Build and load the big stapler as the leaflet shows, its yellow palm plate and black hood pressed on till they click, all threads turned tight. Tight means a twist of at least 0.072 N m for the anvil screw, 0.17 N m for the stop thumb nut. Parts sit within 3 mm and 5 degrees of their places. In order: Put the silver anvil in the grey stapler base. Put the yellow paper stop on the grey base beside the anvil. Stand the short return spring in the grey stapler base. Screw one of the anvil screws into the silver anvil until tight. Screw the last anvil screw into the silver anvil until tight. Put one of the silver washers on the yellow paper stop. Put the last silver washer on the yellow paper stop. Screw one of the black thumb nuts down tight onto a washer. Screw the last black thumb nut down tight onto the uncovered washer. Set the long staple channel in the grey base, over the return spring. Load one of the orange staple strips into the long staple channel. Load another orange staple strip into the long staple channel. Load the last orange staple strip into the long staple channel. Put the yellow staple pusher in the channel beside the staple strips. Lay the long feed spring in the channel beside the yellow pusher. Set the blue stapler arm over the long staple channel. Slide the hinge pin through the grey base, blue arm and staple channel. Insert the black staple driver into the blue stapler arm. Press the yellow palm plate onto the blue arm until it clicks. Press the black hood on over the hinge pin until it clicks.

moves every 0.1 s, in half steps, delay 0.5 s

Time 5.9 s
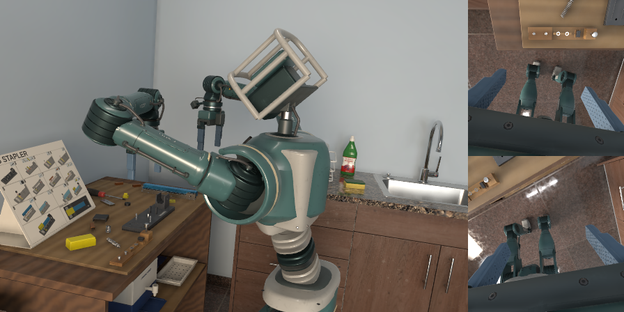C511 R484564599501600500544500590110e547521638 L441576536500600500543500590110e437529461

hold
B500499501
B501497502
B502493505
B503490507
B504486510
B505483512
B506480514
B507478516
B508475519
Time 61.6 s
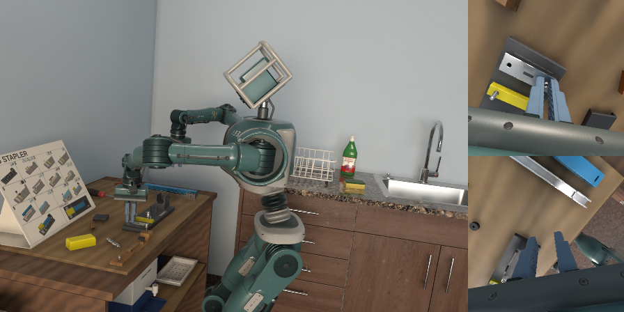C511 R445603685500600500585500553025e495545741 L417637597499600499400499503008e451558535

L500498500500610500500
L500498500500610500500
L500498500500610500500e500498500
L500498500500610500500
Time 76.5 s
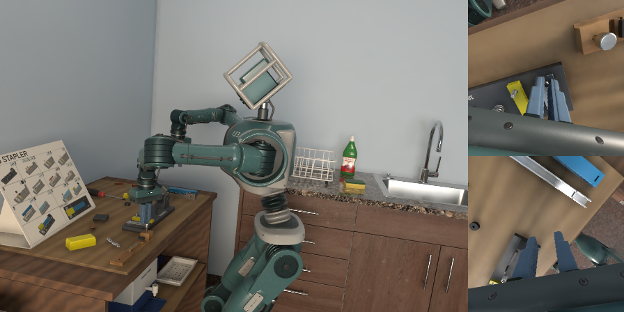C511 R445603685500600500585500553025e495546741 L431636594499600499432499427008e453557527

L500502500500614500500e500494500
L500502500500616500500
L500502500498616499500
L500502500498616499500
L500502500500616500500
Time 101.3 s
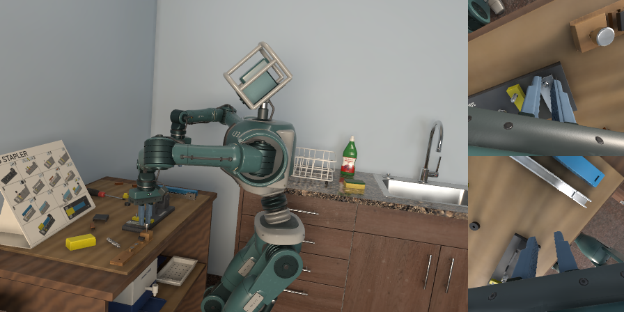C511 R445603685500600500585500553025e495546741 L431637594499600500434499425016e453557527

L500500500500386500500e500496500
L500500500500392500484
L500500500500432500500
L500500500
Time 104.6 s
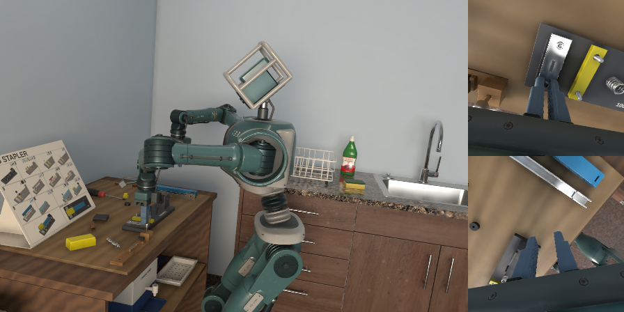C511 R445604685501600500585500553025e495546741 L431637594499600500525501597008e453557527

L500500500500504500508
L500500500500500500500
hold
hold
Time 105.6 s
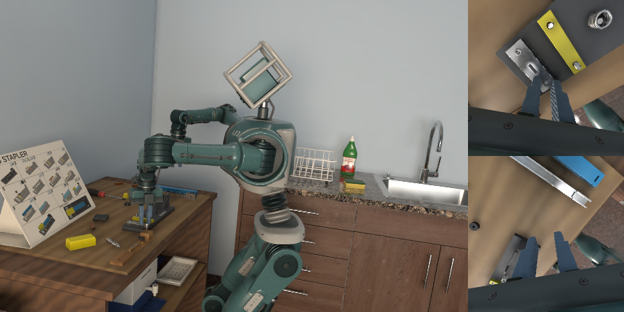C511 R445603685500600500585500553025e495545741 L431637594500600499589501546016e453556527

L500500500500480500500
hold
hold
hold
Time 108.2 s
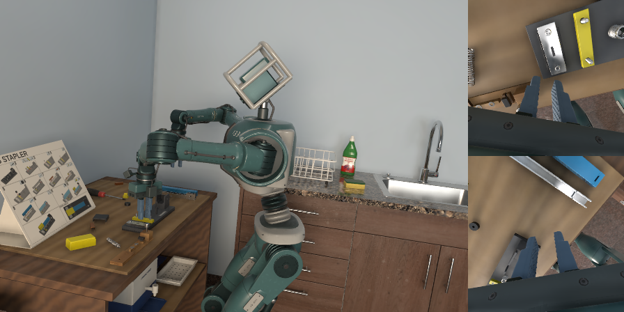C511 R445603685500600500585500553025e495546741 L431628587499600500561501579019e456552521

L503508455500416500500
L503516455500416500500
L501520454498416499500
L501522454498416499500
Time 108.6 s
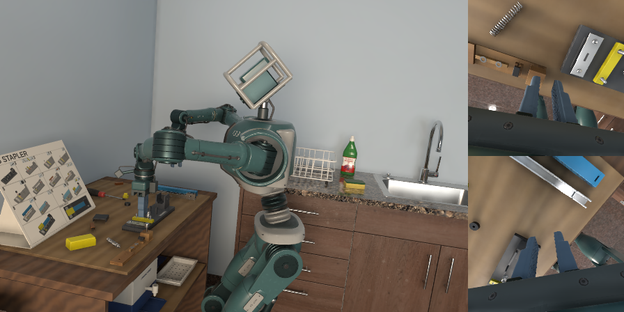C511 R445603685500600500585500553025e495546741 L432623577500600500503500600020e462549512

L503524455499418502500
L504526461499426502500
L502526467500440500500e516504485
L499522477500460500500e510504490
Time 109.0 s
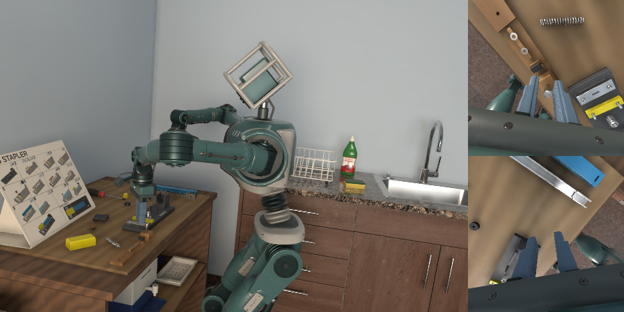C511 R445603685500600500585500553025e495546741 L433625567500600500443500582022e468548505

L501516488500478500500e505508494
L501510496500490500500e501504498
hold
hold
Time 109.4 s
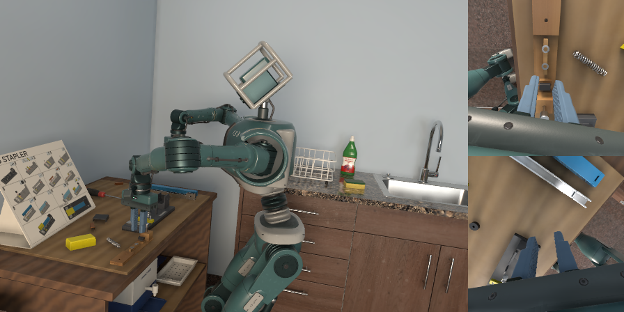C511 R445603685500600500585500553025e495546741 L433630558500600499407500537022e473551499

hold
L500508500
L500516500
L499522502
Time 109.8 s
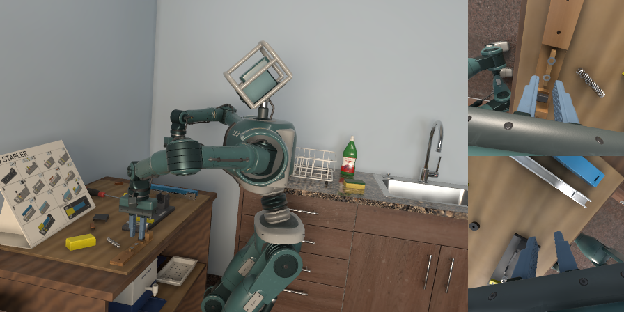C511 R445604685500600500585500553025e495545741 L433634555500600500402500521022e474552498

L499526502
L499522502
L500514500
L500508500
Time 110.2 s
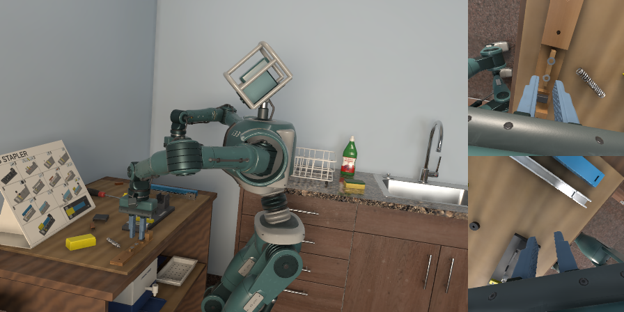C511 R445603685500600500585500553025e495546741 L433635555500600499402500522022e474553498

hold
hold
L500498500500500500478
hold
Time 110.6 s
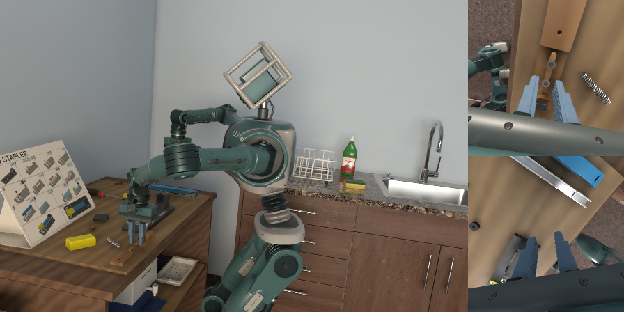C511 R445603685500600500585500553025e495546741 L433639555500600499402500522022e473555499

hold
hold
hold
hold
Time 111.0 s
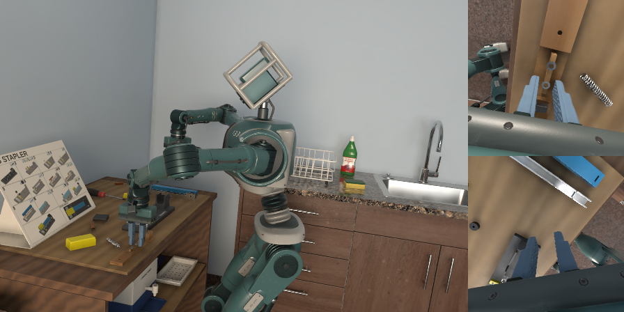C511 R445603685500600500585500553025e495546741 L433640555500600499402500522021e472555499

L499488504500496500500
L498476513500490500500
L493462534500472500500
L486454557500452500500
L480462582500432500500
L477476600500418500500e441482578
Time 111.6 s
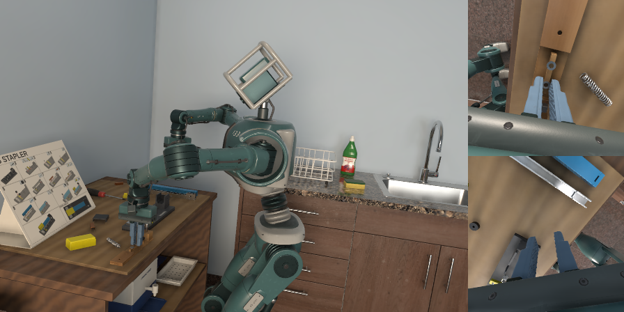C511 R445603685500600500585500553025e495546741 L433640555500600499402500522011e472555499

L475488606500410500500
L474492607500408500500
L474496607502410501500
L477498604502412501500
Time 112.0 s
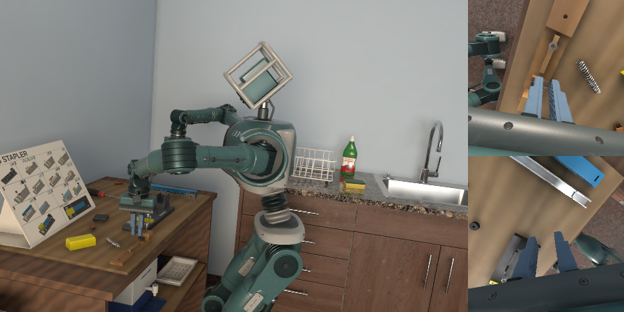C511 R445603685500600500585500553025e495546741 L431632562499600499400499501011e469552503

L478506595502418501500
L481514578500432500500
L488518551500456500500
L494518525500478503500
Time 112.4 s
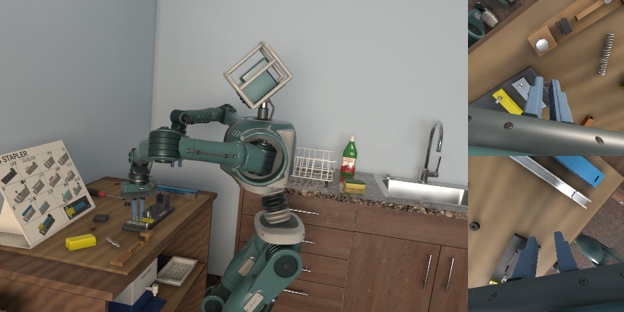C511 R445603685500600500585500553025e495546741 L426628585500600499420499440011e456550521

L497512508500492503500
hold
L500500500
hold
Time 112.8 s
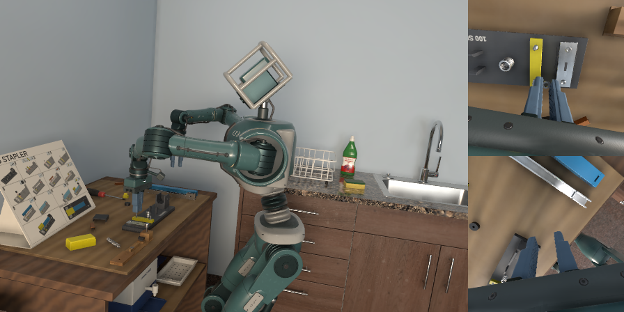C511 R445603685500600500585500553025e495546741 L421630606500600499468499405011e450553540

hold
L498504499
L498510499
L498516499
L498516499
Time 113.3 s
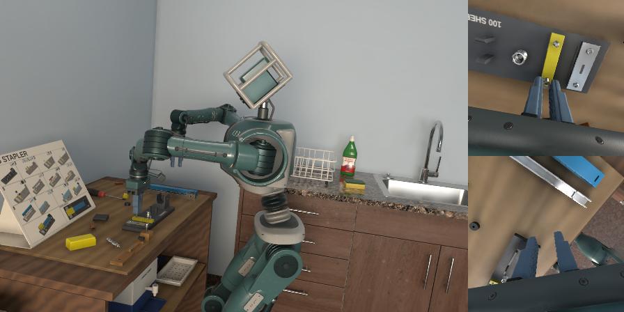C511 R445603685500600500585500553025e495546741 L420632609499600499478499402011e449554544

L500514500
L500512500
hold
hold
hold
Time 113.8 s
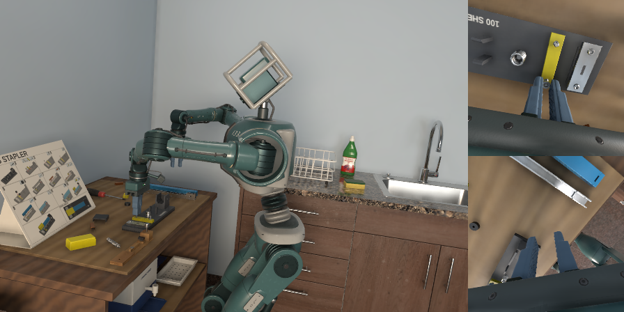C511 R445603685500600500585500553025e495546741 L420634609499600499478499402011e449555544

L500500500500500500510
L500500500500500500508
hold
hold
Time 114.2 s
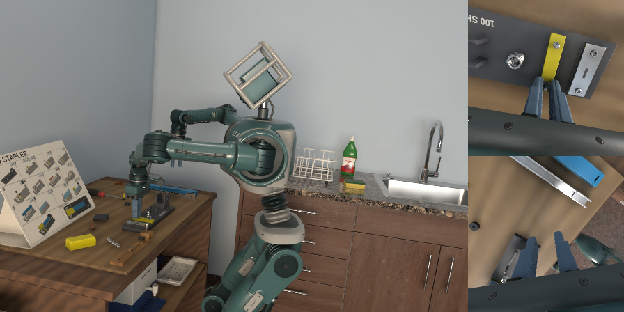C511 R445603685500600500585500553025e495546741 L420637609499600499478499403011e449557544

hold
hold
L500490500
L500480497500502500500
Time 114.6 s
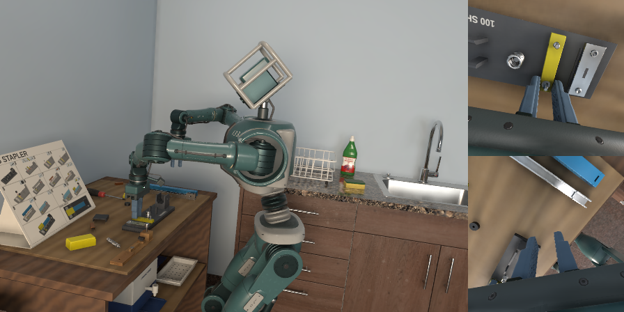C511 R445603685500600500585500553025e495546741 L420637609499600499478499403019e449557544

L502470484500512500500
L507466466500526500500
L513472438500544500500e515474442
L515484415500562500500e524482419
L518494400501574498500e532494407
L520500394500580500500e541494406
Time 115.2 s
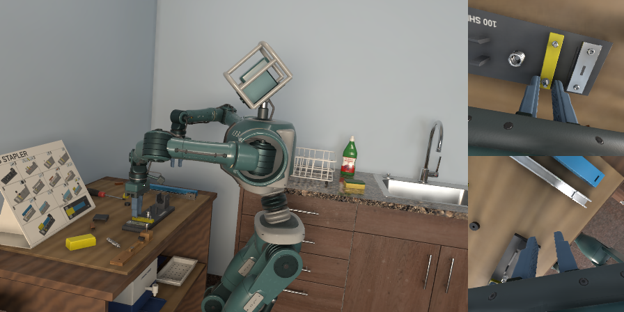C511 R445603685500600500585500553025e495546741 L420634608499600499476499403019e449555544

L520504391498582499500
L521504392498582499500
L520504391500582500500
L520506394500580500503
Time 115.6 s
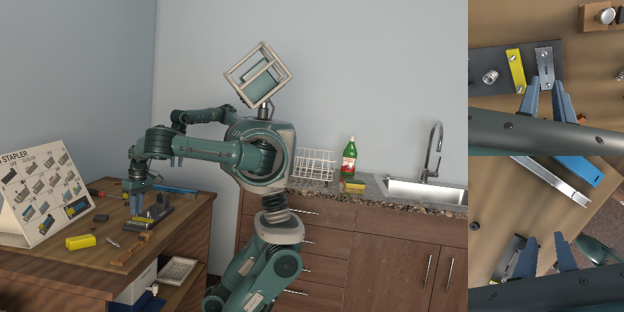C511 R445603685500600500585500553025e495546741 L423629593499600500442499419019e452551531

L518512407498570499500
L515516425498558499500
L509516450497540500500e528504476
L504514474500522500500e513502489
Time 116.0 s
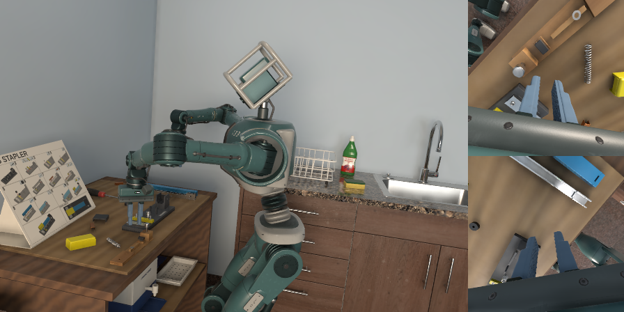C511 R445603685501600500585500553025e495546741 L427629569499600500405499468019e463551511

L500508490500508500500e506498495
L500504497
hold
hold
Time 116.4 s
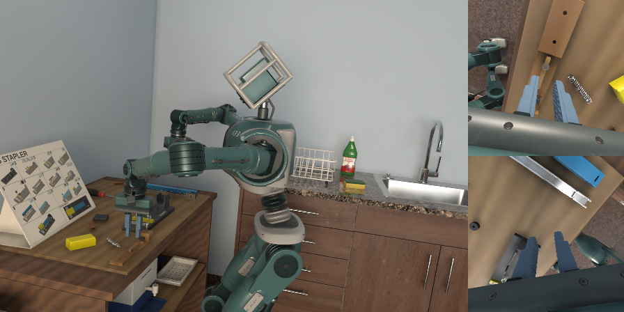C511 R445603685500600500585500553025e495546741 L431632550499600500401499516022e476553496

L500506500
L500516500
L500524500
L499526502
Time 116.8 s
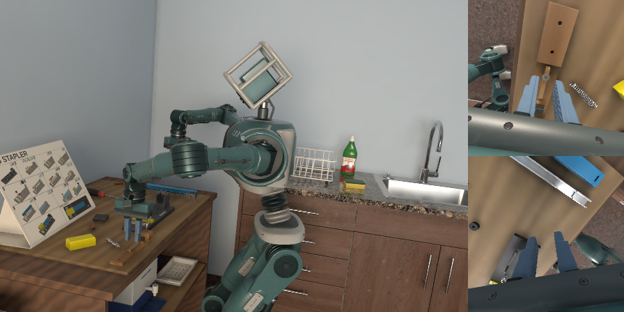C511 R445604685500600500585500553025e495546741 L432633548499600500402499522022e478553495

L500522500
L500514500
L500508500
hold
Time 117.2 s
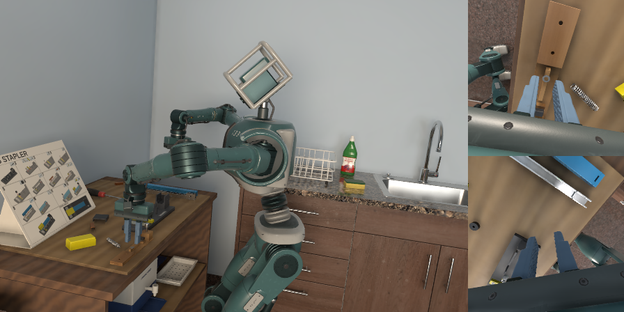C511 R445603685500600500585500553025e495546741 L432636548499600499402499522022e477553495

hold
L500498500500500500478
hold
hold
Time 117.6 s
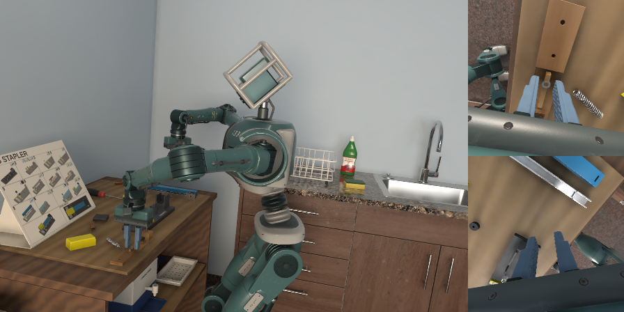C511 R445603685500600500585500553025e495546741 L432640548499600499402499522022e476555496

hold
hold
hold
L501490506500496500500
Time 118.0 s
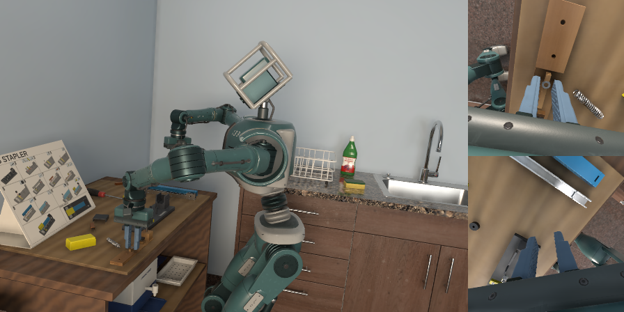C511 R445603685500600500585500553025e495546741 L432640548499600499402499522014e476556496

L501474513500490500500
L501456536500472500500
L503442561500452500500
L504438587501434498500
L503444601501422498500e448464561
